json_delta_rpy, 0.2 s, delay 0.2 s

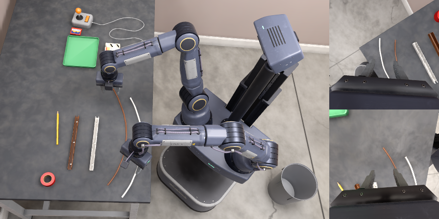R 312 -490 893, 0 0 -100, -65 76 0, 53. L 506 -165 941, 22 3 -97, 10 -100 -1, 53. Camera 793 77 2144, -41 -23 -88, -66 74 12

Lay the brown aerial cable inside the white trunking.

{"right": {"position": {"x": -14.0, "y": -6.0, "z": -9.8}, "rotation": {"roll": 0.1, "pitch": 0.0, "yaw": 9.7}, "grip": 0.36}, "left": {"position": {"x": 20.8, "y": -15.5, "z": -26.1}, "rotation": {"roll": 0.3, "pitch": -3.5, "yaw": 1.1}, "grip": 0.36}}
